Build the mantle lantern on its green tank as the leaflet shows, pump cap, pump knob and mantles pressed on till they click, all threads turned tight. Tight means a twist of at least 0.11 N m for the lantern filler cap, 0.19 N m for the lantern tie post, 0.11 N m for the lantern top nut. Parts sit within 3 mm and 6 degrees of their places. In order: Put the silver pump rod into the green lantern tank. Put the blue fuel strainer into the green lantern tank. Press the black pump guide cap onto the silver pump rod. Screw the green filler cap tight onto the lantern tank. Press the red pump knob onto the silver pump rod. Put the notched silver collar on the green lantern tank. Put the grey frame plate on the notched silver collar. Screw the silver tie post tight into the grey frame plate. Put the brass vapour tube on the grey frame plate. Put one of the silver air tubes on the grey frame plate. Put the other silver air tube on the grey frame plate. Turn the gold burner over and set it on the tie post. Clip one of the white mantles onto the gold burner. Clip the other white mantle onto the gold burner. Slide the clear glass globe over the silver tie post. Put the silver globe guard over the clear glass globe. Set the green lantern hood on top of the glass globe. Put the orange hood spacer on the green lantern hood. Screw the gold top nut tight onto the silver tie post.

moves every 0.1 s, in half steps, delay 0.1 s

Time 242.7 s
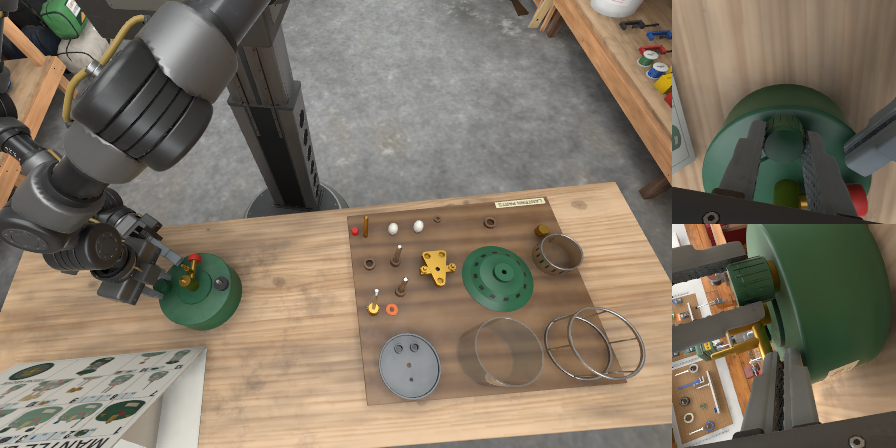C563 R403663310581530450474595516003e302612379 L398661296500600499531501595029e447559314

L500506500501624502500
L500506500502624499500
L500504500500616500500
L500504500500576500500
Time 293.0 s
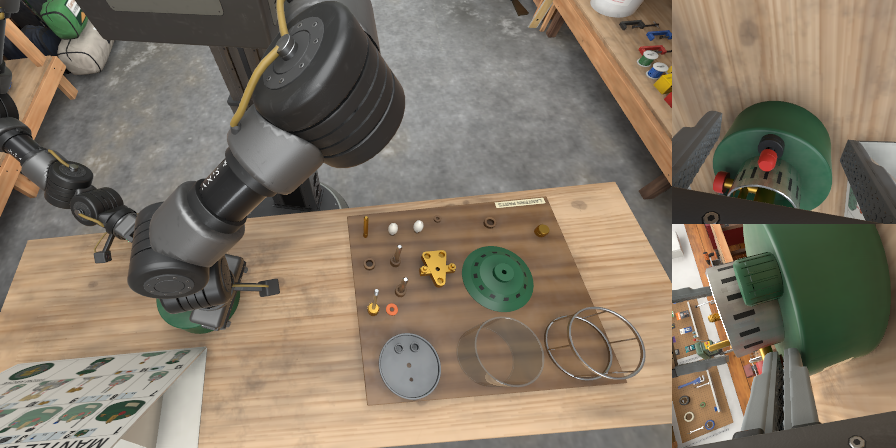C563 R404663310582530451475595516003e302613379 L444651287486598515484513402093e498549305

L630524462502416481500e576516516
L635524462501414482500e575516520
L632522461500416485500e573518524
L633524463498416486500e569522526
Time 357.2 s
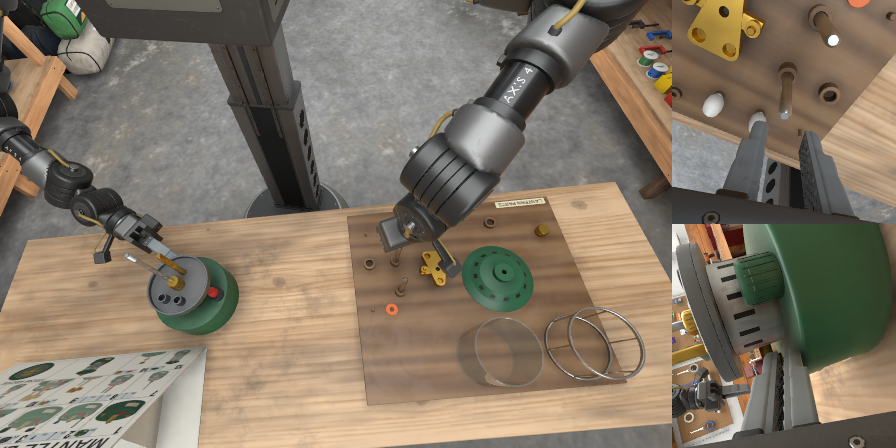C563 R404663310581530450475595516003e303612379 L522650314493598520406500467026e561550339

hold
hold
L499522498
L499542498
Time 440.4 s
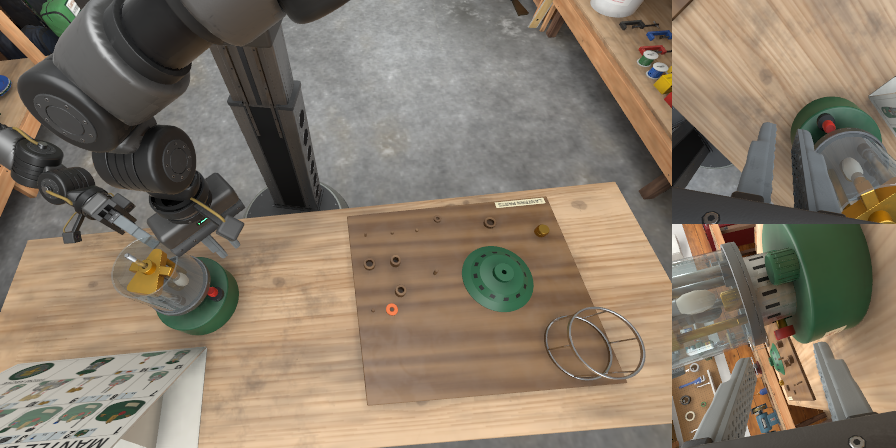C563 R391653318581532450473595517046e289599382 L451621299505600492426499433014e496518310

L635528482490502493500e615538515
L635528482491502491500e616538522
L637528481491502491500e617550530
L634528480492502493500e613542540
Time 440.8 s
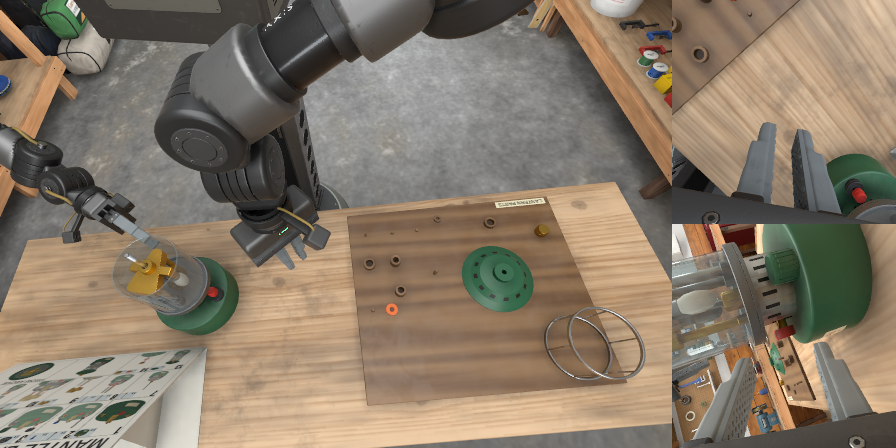C563 R391653318581531450474595517046e289599382 L478626295510599486425498434014e519524313

L635528482492502493500
L635526482490502492500
L632526481490502492500e598546560
L632526481490502492500e598550569
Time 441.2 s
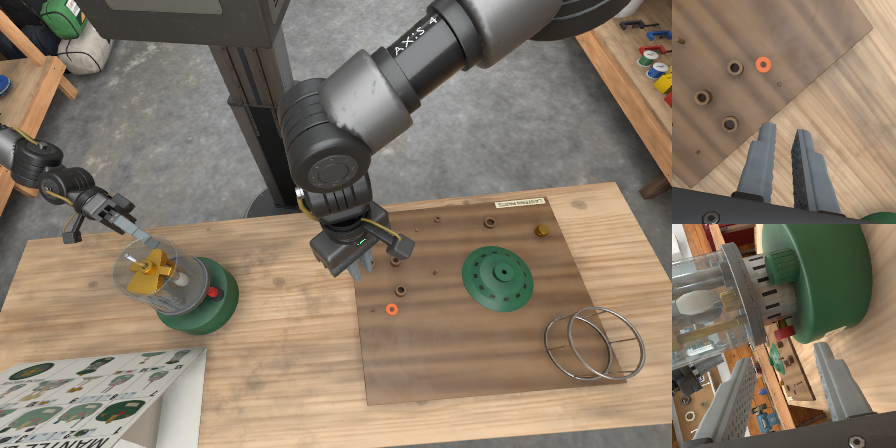C563 R391654318581532450473595517046e289599382 L505632291515597480424498435014e541532322

L635528482492502493500e589552574
L635528482492502493500e579548576
L634526480490502493500e572544579
L632524481490504492500e561538575
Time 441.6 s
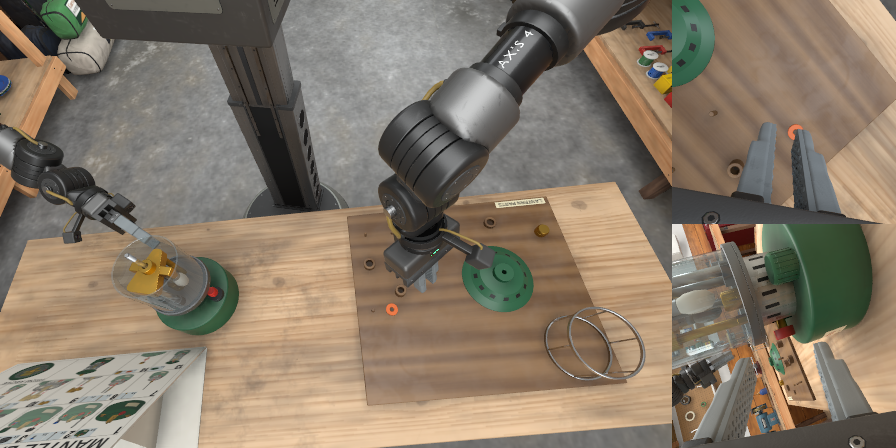C563 R391654318581532450473595517046e289599382 L533638288519595475423499436014e559542337

L630524482490504492500
L632526481490502492500
L634526480490502492500
L631526479490502493500
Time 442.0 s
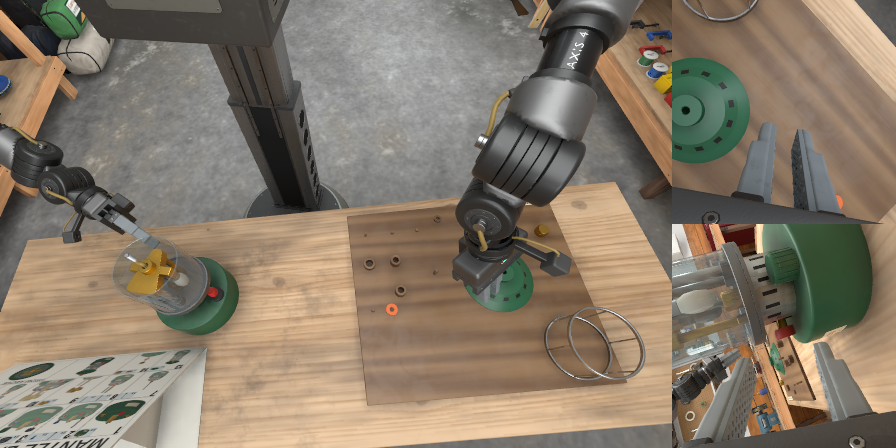C563 R391653318581531450473595517046e289599382 L560643284524592469422499438014e569548351

L629524478490502493500
L624524478490502493500
L614522480490502493500
L598518484492502493500
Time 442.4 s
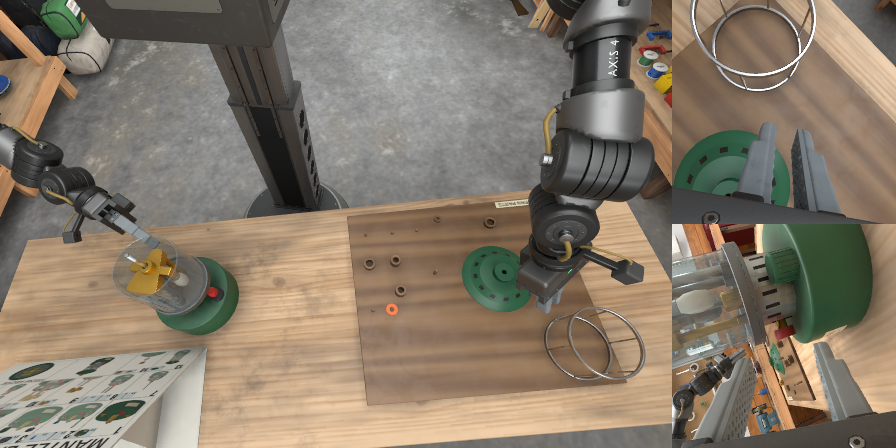C563 R391654318581532450473595517046e289599382 L586648281528589464421500439014e573552358

L571520487493502494500
L542528490
L518528492
L504516494
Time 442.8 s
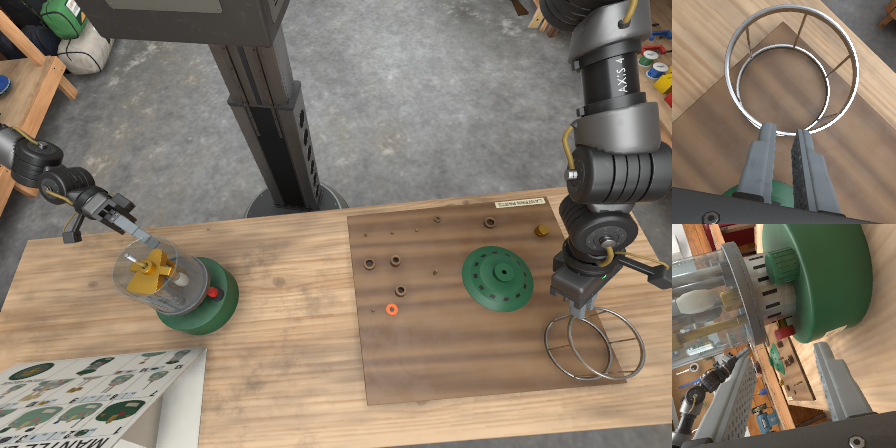C563 R391653318581532450473595517046e289599382 L600653279530587460420500440014e572555357

hold
hold
hold
hold
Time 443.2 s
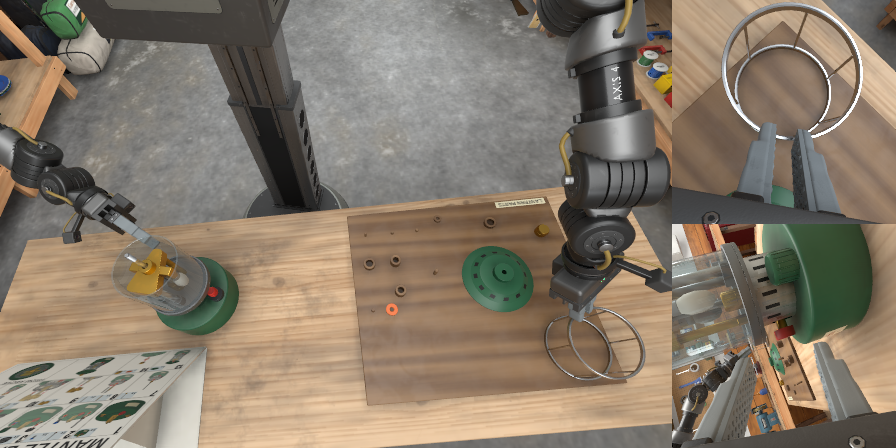C563 R391654318581531450473595517046e289599382 L600655278530587460420500440014e571556355

hold
L500500500500500500540
L500500500500500500540
L500500500500500500540
L500500500500500500540
L500498500500500500540
L500498500500500500540
L500500500500500500540
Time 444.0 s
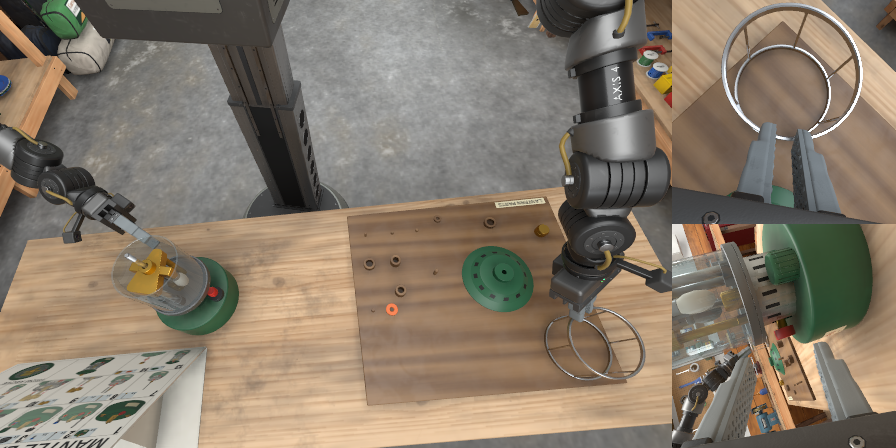C563 R391654318581531450473595517046e289599382 L600655278530587460420500440015e571556355

L498500501500500500540
L498500501500500500540
L500500500500500500540
L500500500500500500540
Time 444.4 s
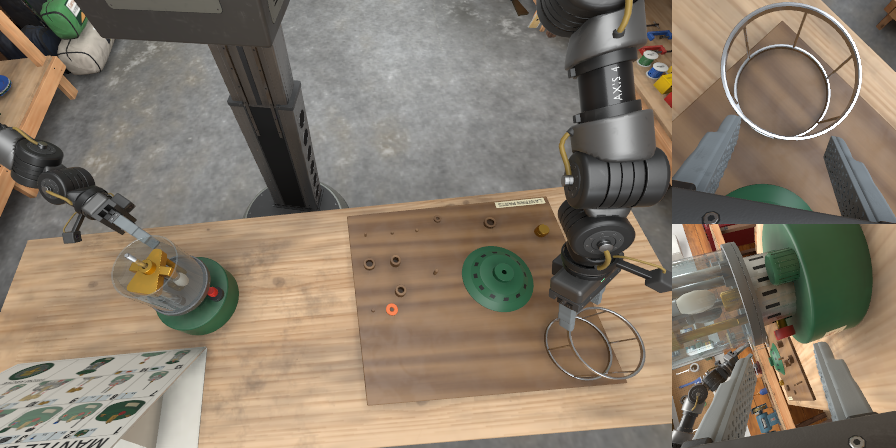C563 R391654318581531450473595517046e289599382 L600655278530587460420500440073e571556355

L500500500500500500530
hold
hold
L503508497
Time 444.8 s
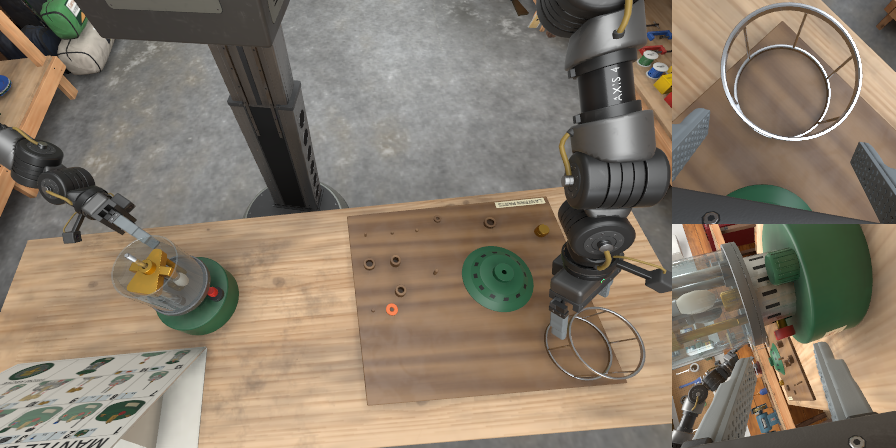C563 R391654318581531450473595517046e289599382 L600655278530587460420500440110e571556355

L510526489499502498500
L516540482499504498500
L517546479
L515542480
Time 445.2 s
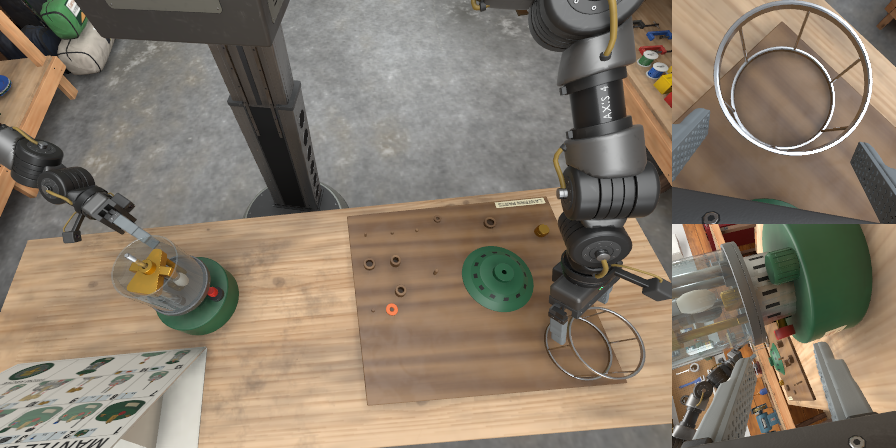C563 R391654318581531450473595517046e289599382 L602660276530586459419500441110e569559352

L511532486
L507520492
hold
hold
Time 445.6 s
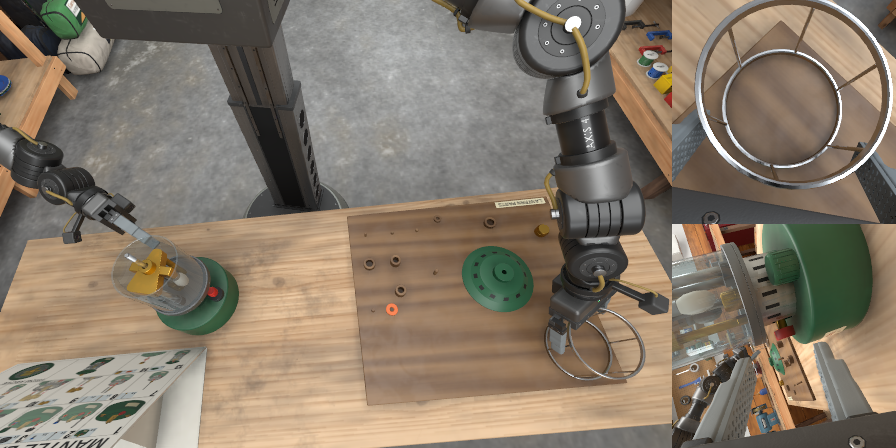C563 R391654318581532450473595517046e289599382 L604666273530586459419500441110e564566346

hold
hold
L500500500500500500460
L500500500500500500460
L500500500500500500460
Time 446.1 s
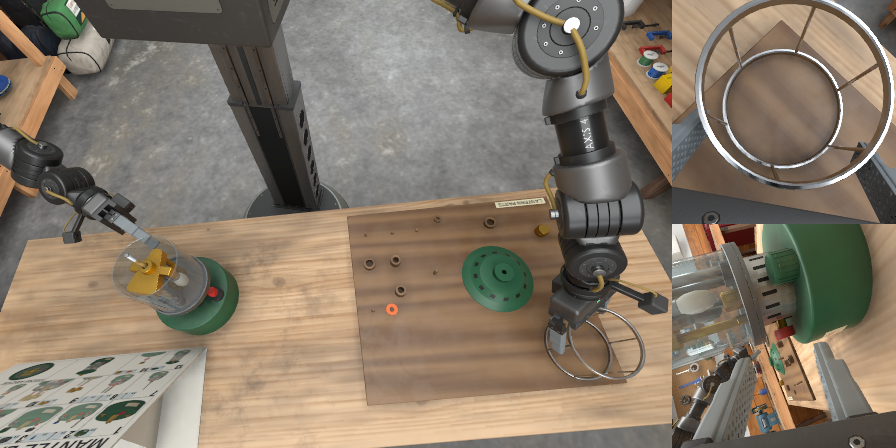C563 R391654318581531450473595517046e289599382 L605666273530586459419500441106e564566346

L500500500500500500490
L500498500500500500490
L500486500500500500490
L496474500
L476462505
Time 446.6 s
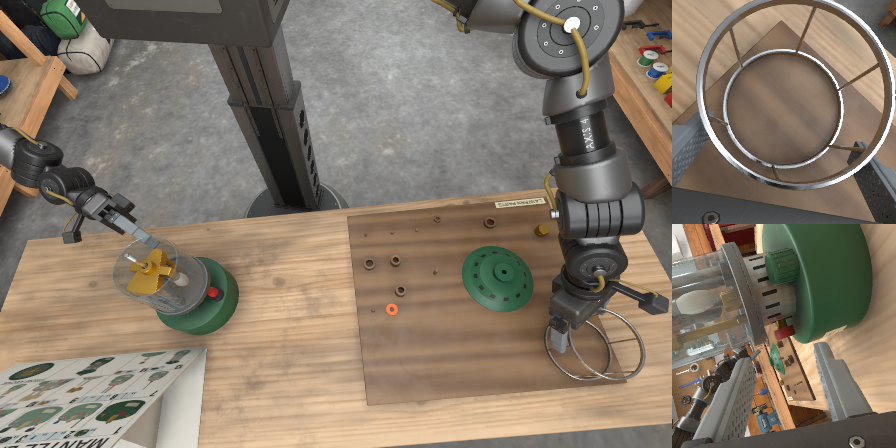C563 R391654318581531450473595517046e289599382 L605666273530586459419500441105e564566346

L451458507500502500500
L417452512
L391452517501504502500
L372448519501506502500
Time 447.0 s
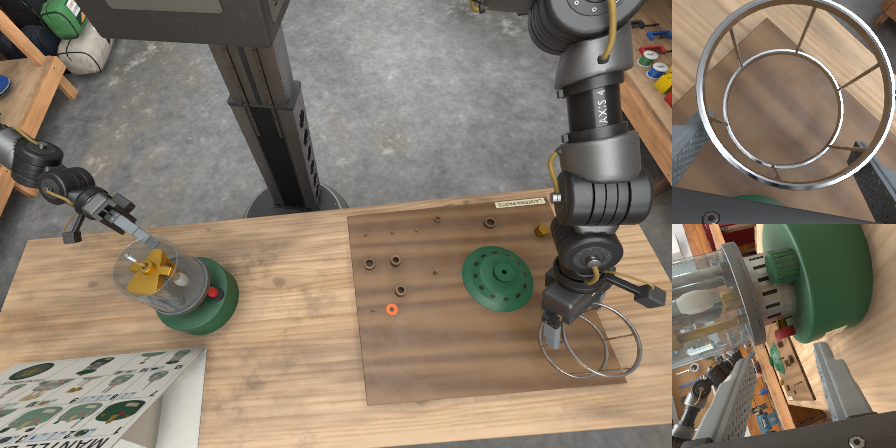C563 R391654318581531450473595517046e289599382 L596658274530586459419500442105e569558351

L370448518501506502500
L367448517500506500500
L365448518500504500500
L365448518501504502500
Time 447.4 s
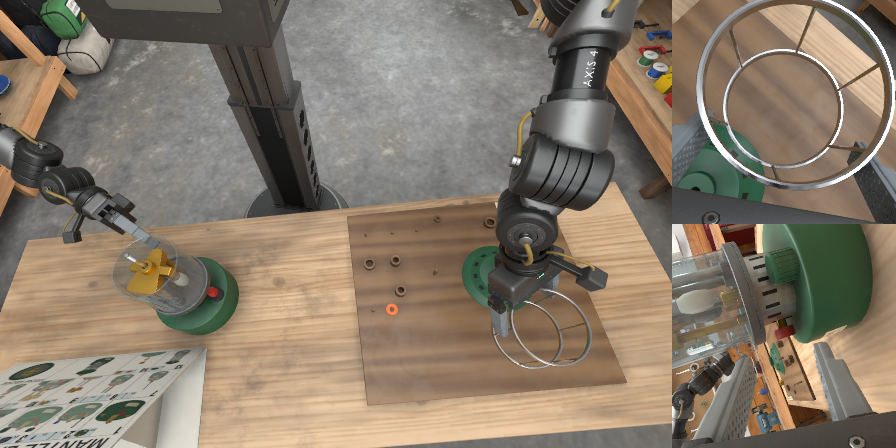C563 R391653318581531450474595517046e289599382 L570647278528586458417500445105e572553356

L366448520501504502500
L366446520502506499500e462474436
L368448519502506499500
L367448517e432466410
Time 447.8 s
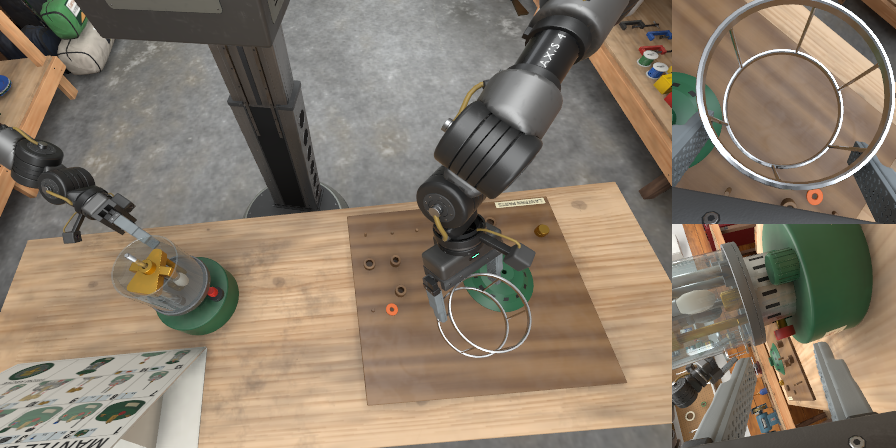C563 R391654318581531450473595517046e289599382 L543636282526586457415499448105e568550348

L365448518500504500500e413442401
L363448519500504500500e385408394
L366446520502504499500e362388401
L366446520502504499500e347386416
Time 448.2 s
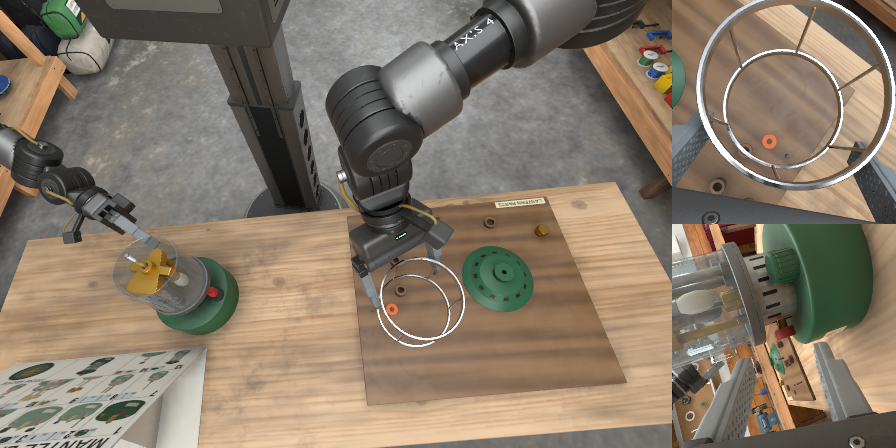C563 R391654318581532450473595517046e289599382 L516626286524586455413499451105e551538330

L367446522502504499500e343400436
L369446521502504499500e337406456
L369446521502504499500e338414473
L367446522502504499500e347426489
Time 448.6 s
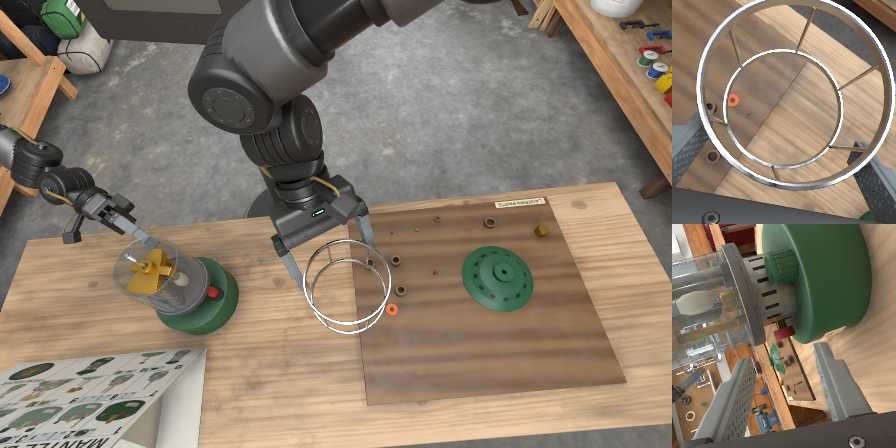C563 R391654318581531450474595517046e289599382 L490615289523586455411499453105e520518316

L367448522500504500500e350426509
L368448519500506500500e360430525
L366446520500506500500e374442532
L369446521500504500500e389458531
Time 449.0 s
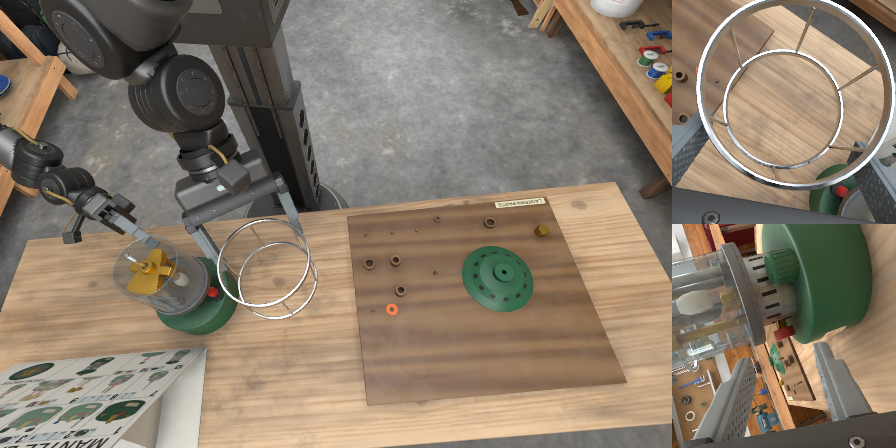C563 R391654318581531450474595517046e289599382 L463604293522586455410500456105e490502316

L369446521499504503500e388454545
L370448518499506503500e390452557
L368448519500506500500e397464558
L369458521500506500500e402488550
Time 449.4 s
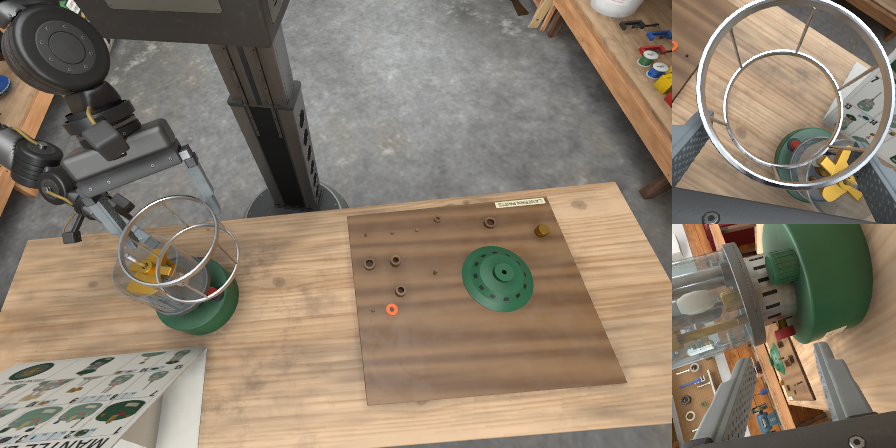C563 R391654318581531450474595517046e289599382 L436593297520586454409500459105e467493325

L375478520e406506541
L405524513498504501500e417530521
L443566506e435552497
L477582502e459564477
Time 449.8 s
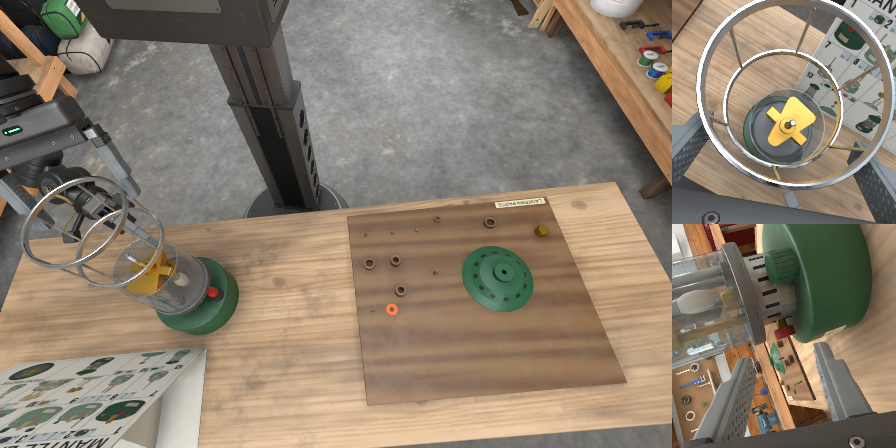C563 R391653318581531450474595517046e289599382 L411590301520586453408500462105e447493333

L496576500e478560471
L502558499
L503540501
L501520502
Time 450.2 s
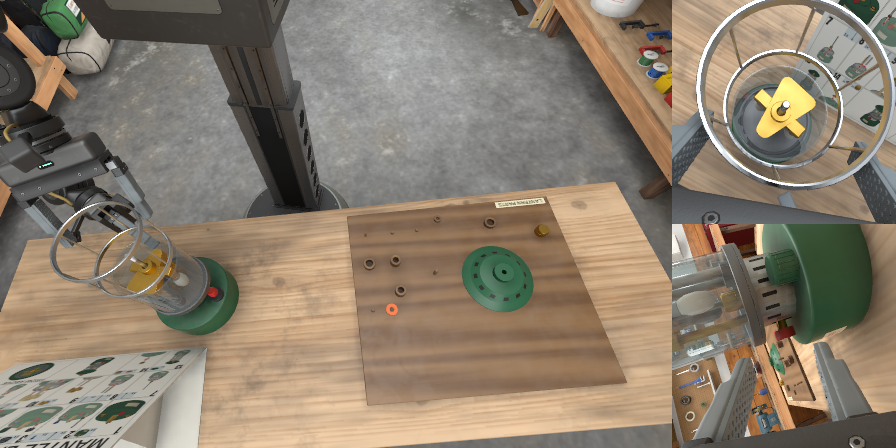C563 R391654317581532450473595517046e289599382 L408605301519586453407500462105e441505329

hold
hold
hold
hold
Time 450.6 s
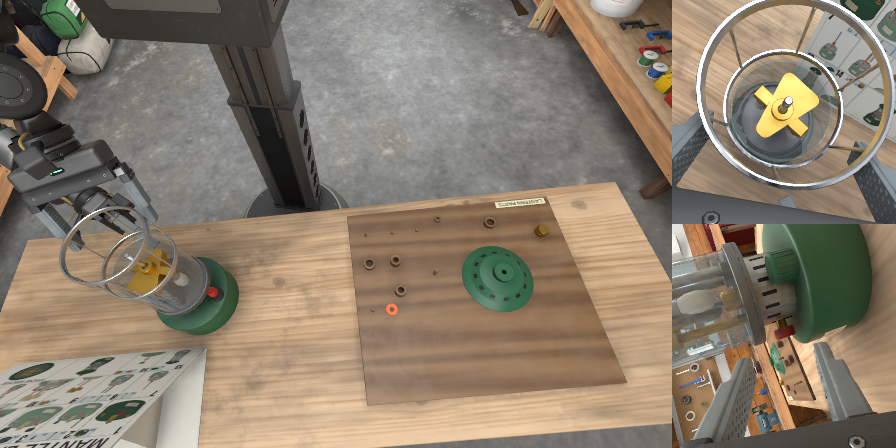C563 R391654318581531450474595517046e289599382 L408607301519586453407500462105e440507328

hold
L501502502
L501504502
L501506502
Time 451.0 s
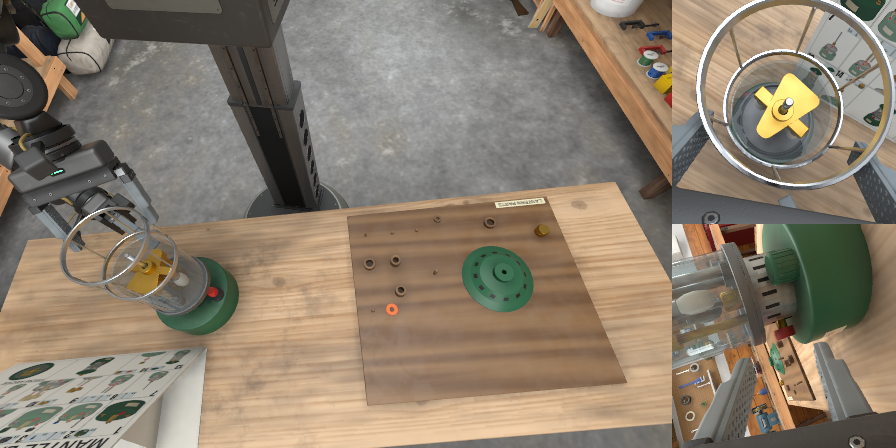C563 R391654318581531450474595517046e289599382 L408607301519586453407500462105e440507328

L500508500
L500508500
L500510500
L501516502
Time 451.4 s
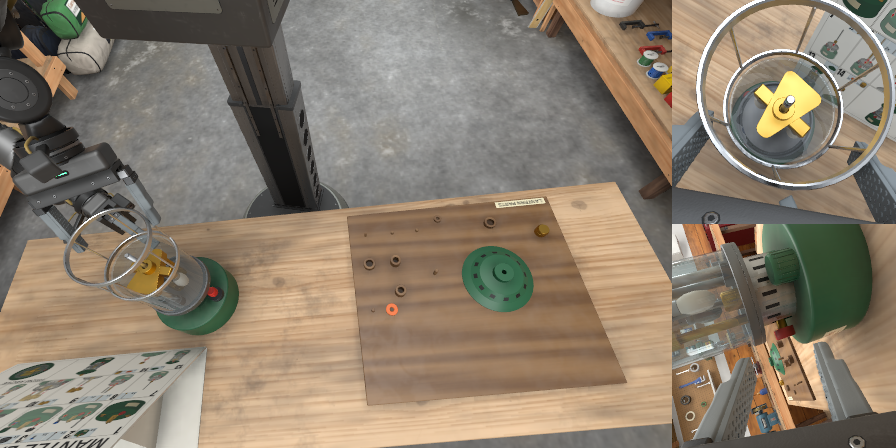C563 R391654318581531450473595517046e289599382 L408609301519586453407500462105e440508328

L501524502
L500536500
L500546500
L500556500e494556478
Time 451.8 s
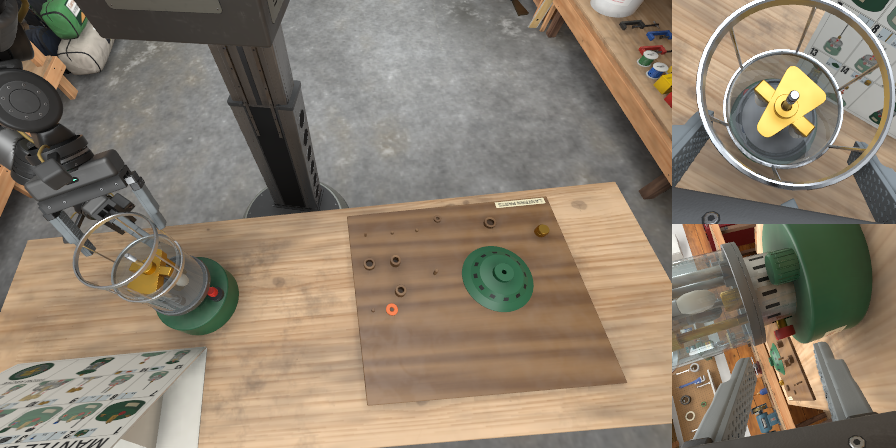C563 R391654318581531450473595517046e289599382 L408614302519586453407500462105e438512326

L502562499e497566475
L502562499e492560484
L502560499e488550492
L499550503e490544493
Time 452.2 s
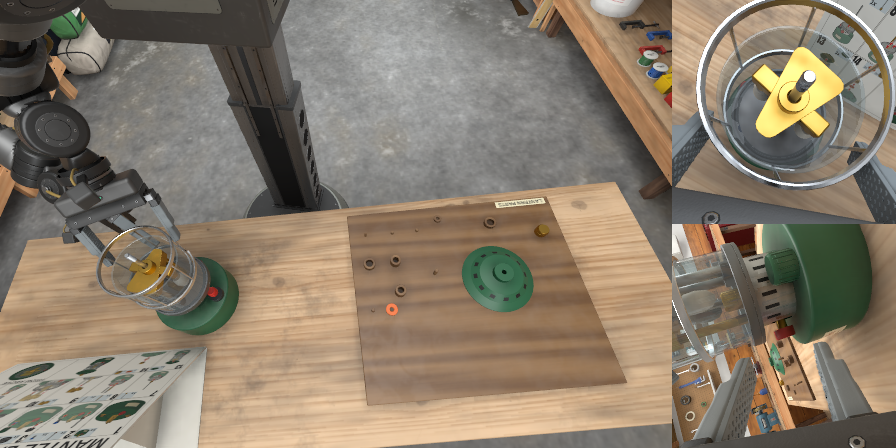C563 R391654318581532450473595517046e289599382 L409626301519586453407500462105e437524323

L499542503e498542490
L501530502e502536490
L503522501e505530491
L500512500e504518494
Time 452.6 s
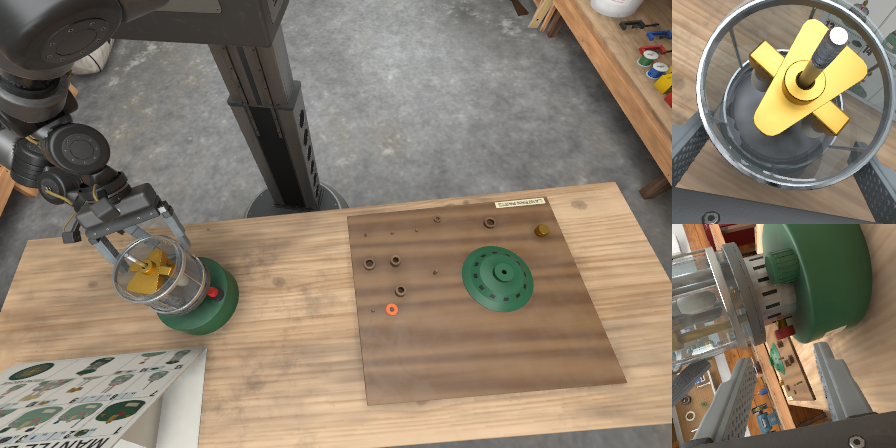C563 R391654318581531450474595517046e289599382 L408635302519586453407500462105e436533321

L500504500
hold
hold
hold
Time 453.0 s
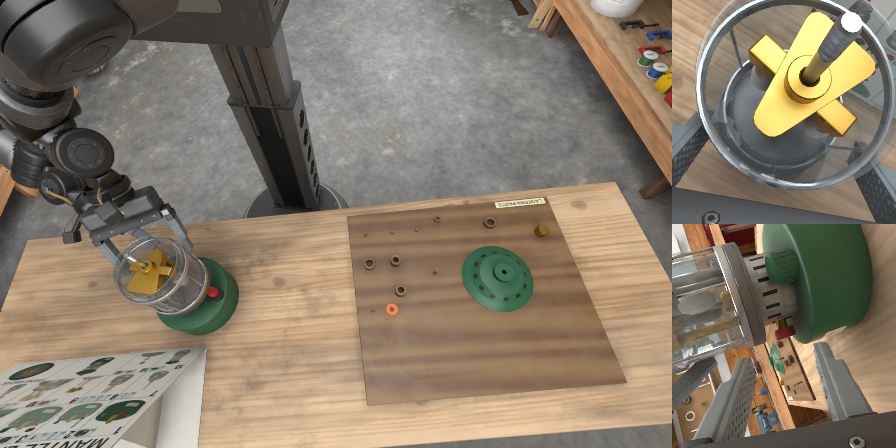C563 R391654318581531450474595517046e289599382 L409637301519586453407500462105e436535320

L500500500500500500510
hold
hold
hold
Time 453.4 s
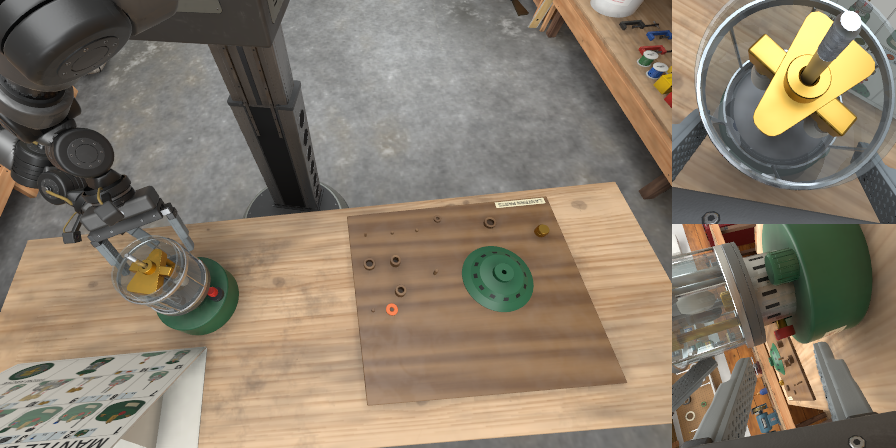C563 R391654318581531450474595517046e289599382 L408637301519586453407500462110e436535320

L499488507
L495468518
L492438521
L492408517e505416520
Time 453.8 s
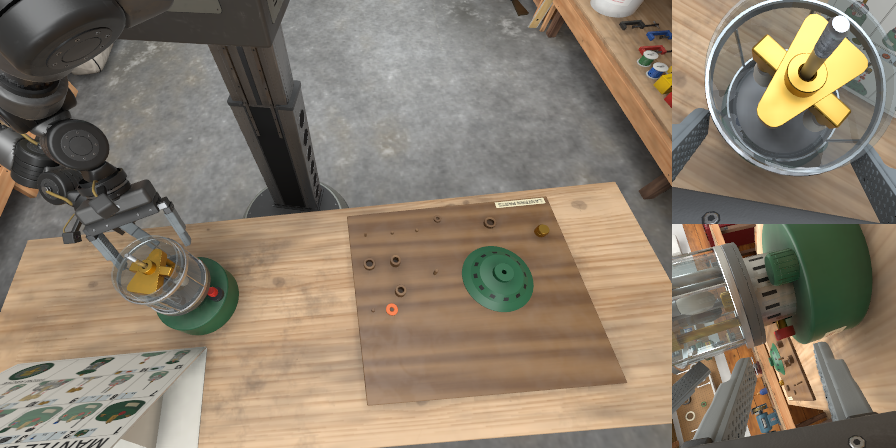C563 R391654318581531450474595517046e289599382 L408632304519586453407500462110e436533321

L500386509e513390529
L506372504502500499500e526374537
L533388500504500500500e550382528
L576422498508500503500e584410501
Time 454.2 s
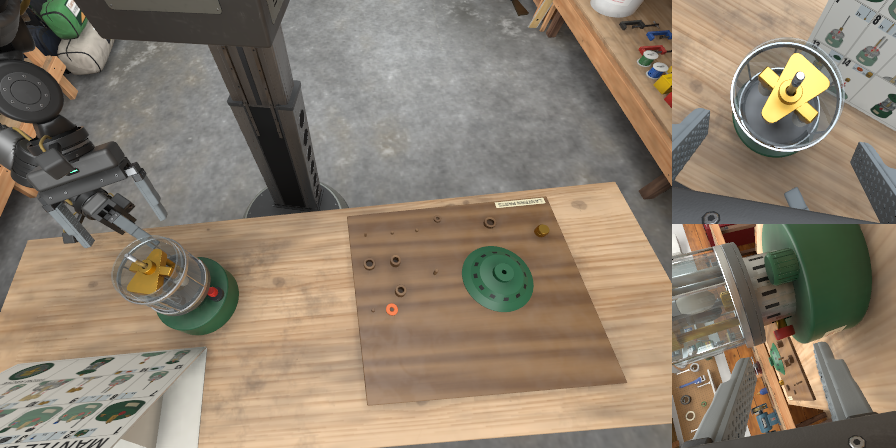C563 R391654318581531450474595517046e289599382 L408609305519586453407500463110e438513326

L613474497511500504500e609452470
L629516493511500504500
L636542495512500503500
L633550498512502503500
